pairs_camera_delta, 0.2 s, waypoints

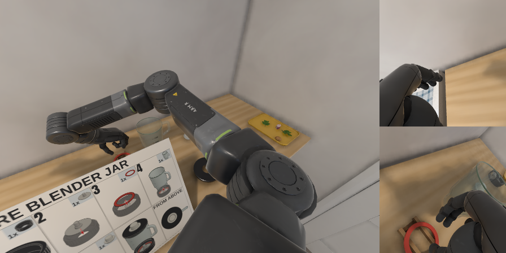R -305 92 599, 0 76 66, 60 -52 61, 34, tips 15 23 124, 24 72 125, 7 72 125, -10 40 66, -22 39 60. L -516 112 327, -1 76 65, 81 39 -44, 96, tips 15 12 123, 21 -106 124, 4 -106 125, -13 -107 122, -28 -104 102. Base. Head -54 41. Camera 553, 1 -76 -66

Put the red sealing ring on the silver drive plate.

R: position x=+1 y=+12 z=+8 grip=+52 thumb thumb_x=+0 thumb_y=-28 thumb_z=+0 index index_x=+0 index_y=+26 index_z=+0 middle middle_x=+0 middle_y=+27 middle_z=+0 ring ring_x=+0 ring_y=+0 ring_z=+0 little little_x=+0 little_y=+0 little_z=+0 | L: position x=+0 y=+0 z=+0 rotation rx=+0.0 ry=+0.3 rz=+0.4 | base forward=+0 left=+0 turn_left=+0.0
